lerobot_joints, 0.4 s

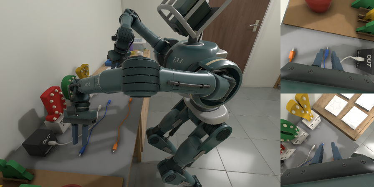R joints 134 25 -106 116 -73 100 -43, 385 -139 208, 28 -41 -86, -83 -56 -1, 27. L joints 112 17 -125 80 92 -85 126, 560 191 57, 17 46 -87, 93 -36 0, 27. Torso joints 266. Base. Camera 390 592 481, -16 -84 -52, -98 21 -4
{"right_j1.pos": 133.6, "right_j2.pos": 25.0, "right_j3.pos": -106.3, "right_j4.pos": 115.7, "right_j5.pos": -73.1, "right_j6.pos": 100.5, "right_j7.pos": -42.6, "right_grip.pos": 24, "left_j1.pos": 111.8, "left_j2.pos": 16.8, "left_j3.pos": -125.1, "left_j4.pos": 80.1, "left_j5.pos": 92.3, "left_j6.pos": -84.5, "left_j7.pos": 126.5, "left_grip.pos": 24, "t1.pos": 266.0, "forward.pos": 0.0, "left.pos": 0.0, "turn_left.pos": 0.0}

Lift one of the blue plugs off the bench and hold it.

{"right_j1.pos": 133.6, "right_j2.pos": 25.0, "right_j3.pos": -106.4, "right_j4.pos": 115.6, "right_j5.pos": -73.1, "right_j6.pos": 100.5, "right_j7.pos": -42.6, "right_grip.pos": 24, "left_j1.pos": 109.8, "left_j2.pos": 16.0, "left_j3.pos": -125.4, "left_j4.pos": 78.6, "left_j5.pos": 91.8, "left_j6.pos": -84.1, "left_j7.pos": 127.6, "left_grip.pos": 24, "t1.pos": 265.9, "forward.pos": -0.1, "left.pos": 0.0, "turn_left.pos": 0.0}
